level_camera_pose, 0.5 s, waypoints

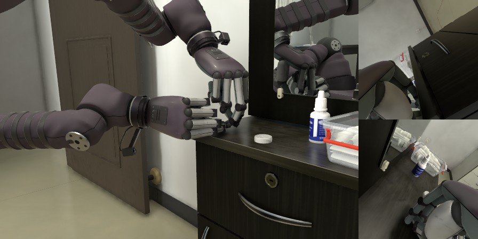R 99 148 655, 4 100 -1, 56 -3 -83, 0, tips 16 49 132, 27 44 144, 5 45 141, -9 34 63, -22 33 57. L 82 156 633, 92 13 37, -37 0 93, 0, tips 15 -29 139, 17 -39 137, 7 -36 72, -9 -34 63, -22 -33 57. Camera 789, -1 21 98, 100 4 0
R525537414504600499556497417000t500500500i500500500m500500500r500500500l500500500 L520539408592513537463500593000t500500500i500500500m500500500r500500500l500500500

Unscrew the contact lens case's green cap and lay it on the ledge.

R524537414503600499556497417000t495492503i500501500l499500500 L519538408592513536463500593003t499502500i498482503m500502506r500501507l500501505
